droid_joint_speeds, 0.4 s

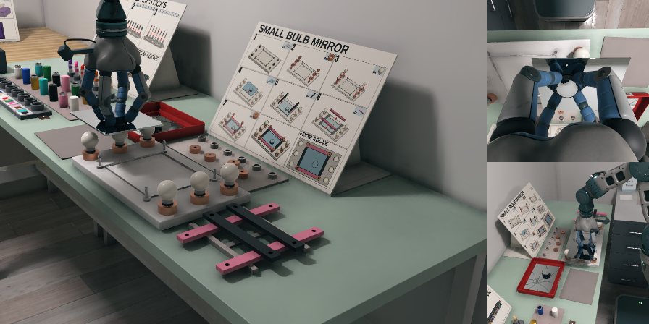R joints -57 79 13 120 0 47 -66, 454 17 118, -1 0 -100, 72 70 0, 36, tips 0 -27 156, 26 0 156, 0 27 157, -29 0 156. Torso joints 589. Camera -68 -1047 501, 58 72 -38, 79 -62 4

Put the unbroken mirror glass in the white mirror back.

[0.51, 0.05, 0.23, -0.26, 0.00, 0.03, -0.63, 0.87, 0.000, 0.000, 0.000, 0.000, 0.000, 0.000, 0.000, 0.000, 0.000, 0.000, 0.000, 0.000, 0.000]
